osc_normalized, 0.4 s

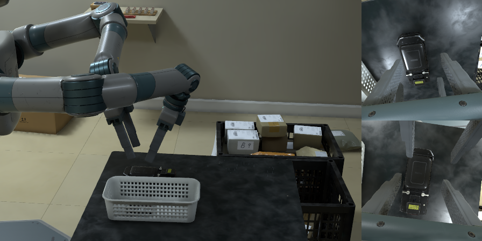R 577 -283 88, -37 8 -93, 21 98 0, 76. L 518 -257 87, 30 -6 -95, 21 98 1, 72. Camera 511 -1777 840, 9 91 -40, 100 -10 1

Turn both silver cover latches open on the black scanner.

[-0.001, 0.002, 0.001, 0.000, 0.000, 0.000, -0.19, 0.000, -0.014, -0.007, 0.000, 0.000, 0.000, -0.13]
